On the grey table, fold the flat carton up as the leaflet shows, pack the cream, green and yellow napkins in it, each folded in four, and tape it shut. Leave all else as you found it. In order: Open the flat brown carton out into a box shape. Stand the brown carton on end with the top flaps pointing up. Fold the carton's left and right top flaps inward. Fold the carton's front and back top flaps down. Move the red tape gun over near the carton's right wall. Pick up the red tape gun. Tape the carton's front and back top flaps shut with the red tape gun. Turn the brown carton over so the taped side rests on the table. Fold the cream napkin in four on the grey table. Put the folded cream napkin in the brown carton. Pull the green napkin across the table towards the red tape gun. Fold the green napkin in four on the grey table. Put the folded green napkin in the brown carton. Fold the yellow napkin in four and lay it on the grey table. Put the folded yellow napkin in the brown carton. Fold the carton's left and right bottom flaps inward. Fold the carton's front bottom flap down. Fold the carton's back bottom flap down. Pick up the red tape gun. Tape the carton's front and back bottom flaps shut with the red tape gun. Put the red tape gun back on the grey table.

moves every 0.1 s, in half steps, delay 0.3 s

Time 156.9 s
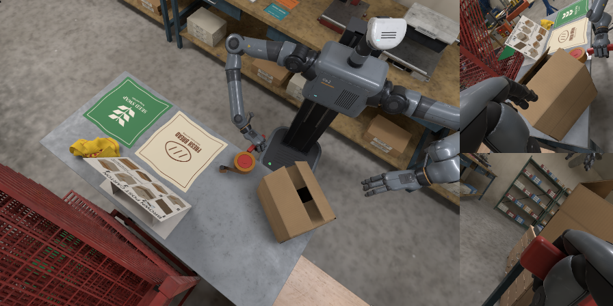C565 R561826411533588466561453436023t517494624i523532593m506534587r488529584e520733502 L653730332500600500600500507096t517513622i529394623m506393625r482393621e744704385

Ri500500497r500504500
Rr500505501
Rr500505501
Rr500503502
Rr500500503
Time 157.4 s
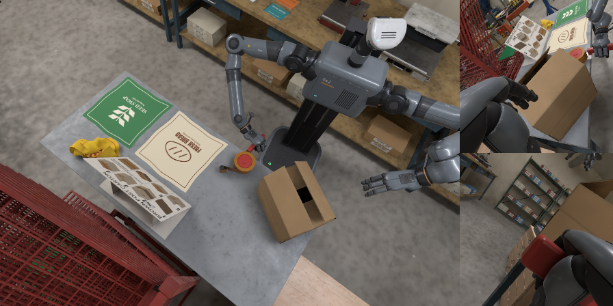C565 R561826411533588466561453436023t517494624i523532589m506534587r488531582e520733502 L653730332500600500600500507096t517513622i529394623m506393625r482393621e744704385

Rr500497501
Rr500495499
hold
Rr500496496
Rr500498494
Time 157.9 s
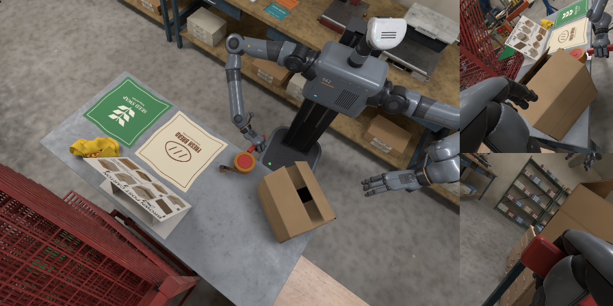C565 R561826411533588466561453436023t517494624i523532588m506534587r488531585e520733502 L653730332500600500600500507096t517513622i529394623m506393625r482393621e744704385

Rm500500499r500499495
Rr500502498
Rr500504501
Ri500500496m500499495r500502498
Ri500499495m500497492r500497492
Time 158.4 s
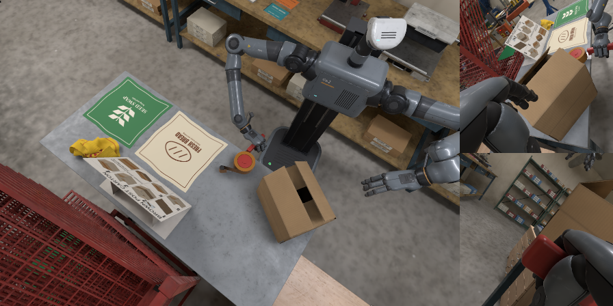C565 R561826411533588466561453436023t517494624i523532588m506534587r488529580e520733502 L653730332500600500600500507096t517513622i529394623m506393625r482393621e744704385

Ri500499495m500497492
Ri500500496m500498493
Ri500500497
Ri500501497m500500496
Ri500501497m500500495
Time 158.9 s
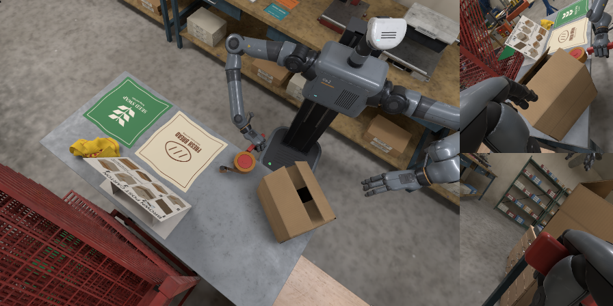C565 R561826411533588466561453436021t517494624i523531582m506531578r488528575e520733502 L653730332500600500600500507096t517513622i529394623m506393625r482393621e744704385

Ri500501497r500500499
Ri500501497
Ri500501497
hold
hold
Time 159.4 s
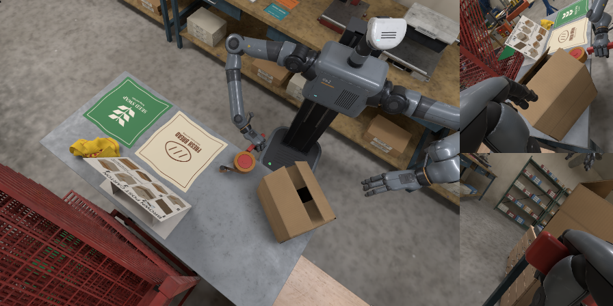C565 R561826411533588466561453436022t517494624i523532578m506531576r488528574e520733502 L653730332500600500600500507096t517513622i529394623m506393625r482393621e744704385

Ri500501497
hold
hold
Rr500499497
Rr500499496
Rr500499496
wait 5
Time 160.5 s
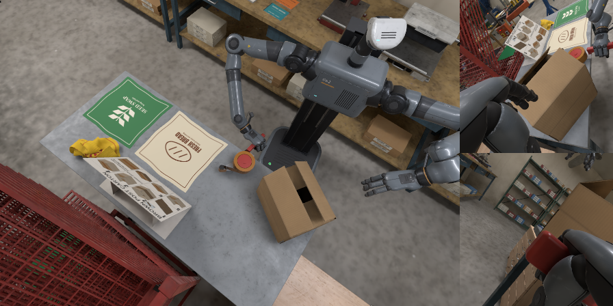C565 R561826411533588467561453436022t517494624i524533576m506531575r488527573e520733502 L653730332500600500600500507096t517513622i529394623m506393625r482393621e744704385

hold
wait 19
Rt501508500i500501496m500503497r500502497
Rt501510500
Rt501507500
Rt500501499
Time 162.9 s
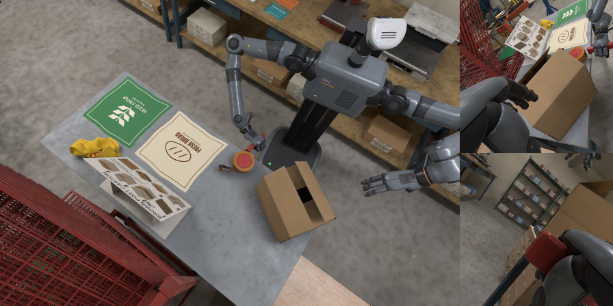C565 R561826411533588467561453436021t517495624i524534576m506531575r488527572e520733502 L653730332500600500600500507096t517513622i529394623m506393625r482393621e744704385

Rt500498499i500501497
Rt501504499
hold
hold
hold
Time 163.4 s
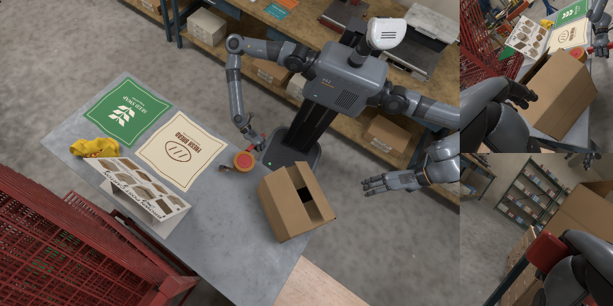C565 R561826411533588467561453436015t518502623i524534576m506532575r488528572e520733502 L653730332500600500600500507096t517513622i529394623m506393625r482393621e744704385

hold
hold
R500496500
hold
hold
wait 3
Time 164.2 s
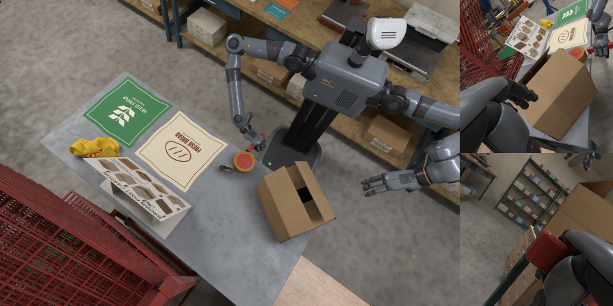C565 R561826411533588467561453436010t519507623i524534576m506532575r488528573e520733502 L653730332500600500600500507096t517513622i529394623m506393625r482393621e744704385

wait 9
R500492500
R500486500
R500478500e502486511
R502474501e503482514
R502470501e503478514
R500468500e502476511
R500470500e502476508
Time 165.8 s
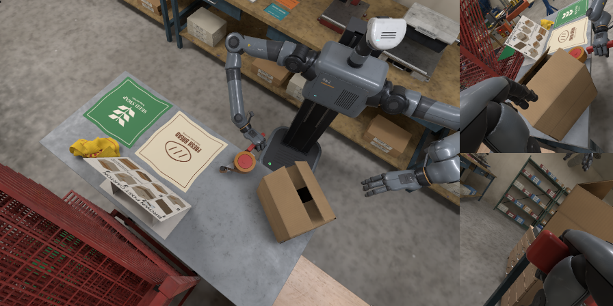C565 R561823411533588467561453436010t519507623i524534575m506532575r488528573e520730503 L653730332500600500600500507096t517513622i529394623m506393625r482393621e744704385

R500472500e503480509
R500478500 Le499506497
R500482500
R500484500
R500488500e505496511
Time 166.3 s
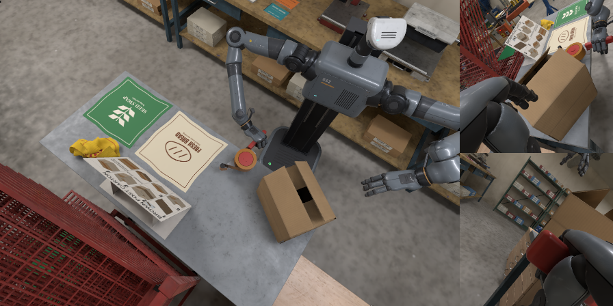C565 R561816411533588467561453436010t519507623i524534575m506532575r488528573e521726505 L653730332500600500600500507096t517513622i529394623m506393625r482393621e745704385

hold
R500498500495500504500
hold
hold
hold
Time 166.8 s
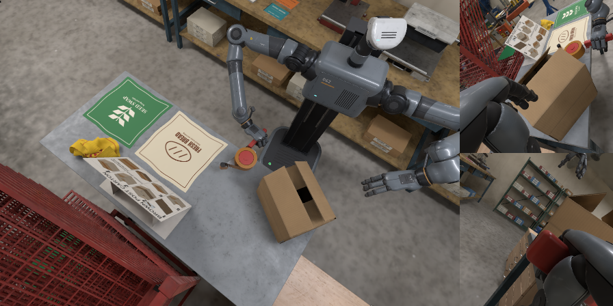C565 R561813411534588467561453436010t519507623i524534575m506532575r488528573e521724506 L653730332500600500600500507096t517513622i529394623m506393625r482393621e745704385

hold
R500498500497500505500
hold
hold
hold
hold
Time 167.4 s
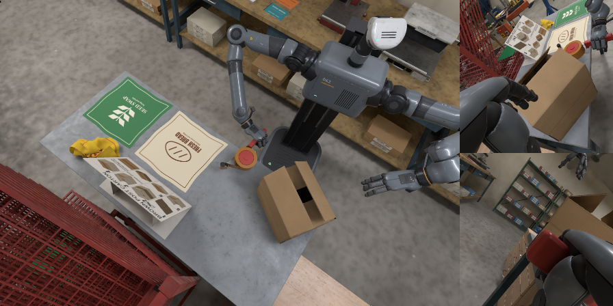C565 R560813411532588466561453436010t519507623i524534575m506532575r488528573e521724506 L653730332500600500600500507096t517513622i529394623m506393625r482393621e745704385

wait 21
R500496500 L502498501
R500486500e498486499 L502488501e500490500
R500470500e498470499 L500472500e500474500
R502454501e500456500 L500456500e498462499
R502450501e500452500 L502452501e499462497
R500450500e500452500 L502452501e499460497
R500452500e500454500 L500454500e500456500
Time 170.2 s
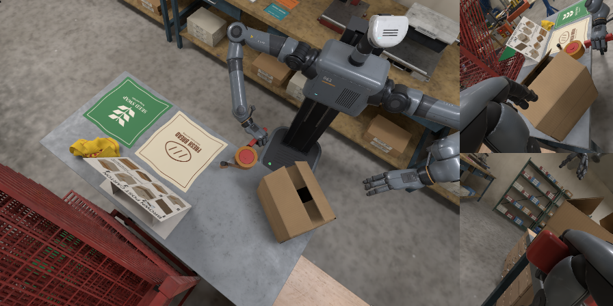C565 R560808411532588466561453436010t519507623i524534575m506532575r488528573e521719506 L653724332500600500600500507096t517513622i529394623m506393625r482393621e744699385

R500458500e500460500 L500460500e500458500
R500458500e500460500 L501460503e500460500
R500460500e500462500 L501462503e500460500
R502460501e500462500 L502462501e500460500
R502468501e500470500 L502470501e502462501
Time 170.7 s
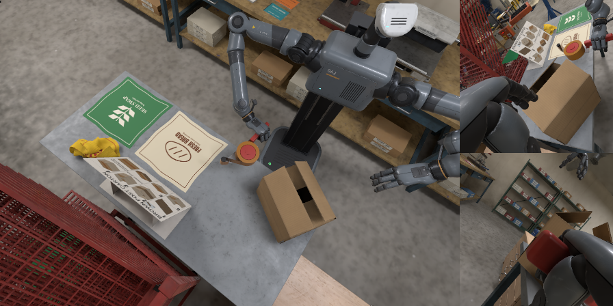C565 R560795411532588466561453436010t519507623i524534575m506532575r488528573e521706506 L653712332500600500600500507096t517513622i529394623m506393625r482393621e744688384

R500482500e500482500 L500482500e502472501
Re500498500 L500496500
Re500500500 Le500502500
hold
hold
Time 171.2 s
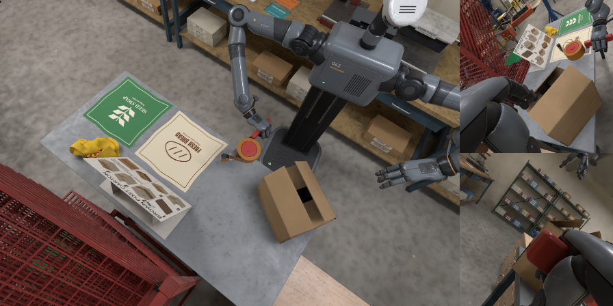C565 R560790411532588466561453437010t519507623i524534575m506532575r488528573e521701506 L653706332500600500600500507096t517513622i529394623m506393625r482393621e744681384

R502498501
Lt507496502i500497499m500499500
Lt535476502i501489495m500491498r500497499
Lt557446490i503474484m500478495r499488495
Lt552420469i503470478m500464485r497472485
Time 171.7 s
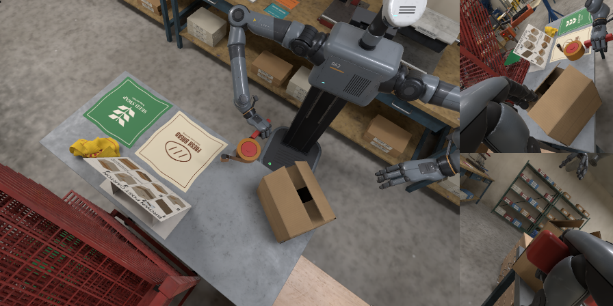C565 R560789411532588466561453437010t519507623i524534575m506532575r488528573e521700506 L653706332500600500600500507096t517513622i529394623m506393625r482393621e744681385

Lt516412454m500469483r497469480
Lt487434462
Li501495494m500490491r499489490
Li500498497m500494494r500496495
Lt491494498m500495495
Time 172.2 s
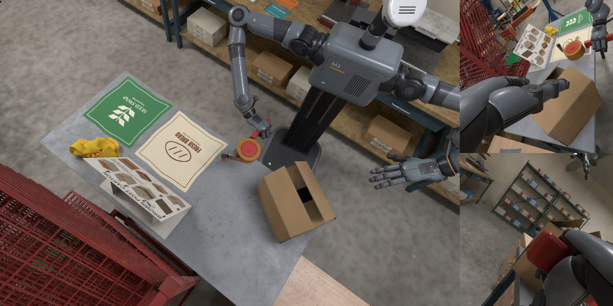C565 R561789411532588466561453436010t519507623i524534575m506532575r488528573e521700506 L653706332500600500600500507036t575411581i533363603m506354608r479360602e744681385

R497486501499500497500 Lr500498497
R493468503500500490500 Li501494493m500499499r500497497
R489450502502500482500 Lr500497497
R486434503505500475500 Lt500500499
R484428501505500472500 L499500502r500498498
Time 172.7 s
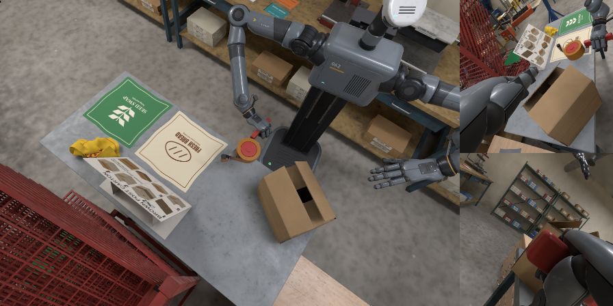C565 R560786411536587467559451436010t519507623i524534575m506532575r488528573e522699507 L653706332500600500600500507026t558397574i533363603m506347601r478357599e744681385

R484426501504500469500 Li500500499
R485426497504500469500 L499502502
R485428494506500470500
R486428493506500470500 L499502502499498502500i501496495r500501501
R487430491504500469500 Lr500501501
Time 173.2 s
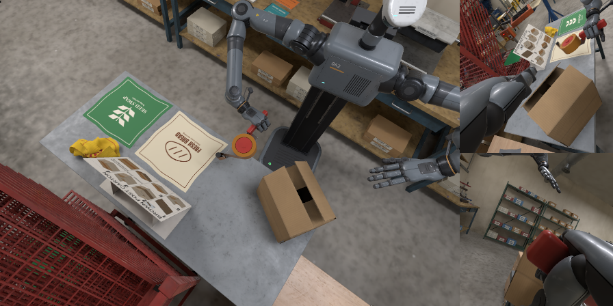C565 R557767412560576473543441432010t519507623i524534575m506532575r488528573e525702514 L653706332500600500600500507026t558397574i533361602m506347601r478354596e744681384

R488432492503500471500 L499502502r500501501
R487432491505500472500
R488434489506500470500 L497502501
R489434488504500469500
R489434488504500469500 L499502502
